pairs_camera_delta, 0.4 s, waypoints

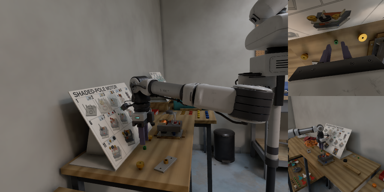R 1 177 663, 7 99 13, 31 -15 94, 32. Base. Camera 304, -7 -99 -13

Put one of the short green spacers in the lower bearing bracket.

position x=+2 y=+27 z=+4 rotation rx=+0.0 ry=+0.0 rz=+0.2 | base forward=+0 left=+0 turn_left=+0.0
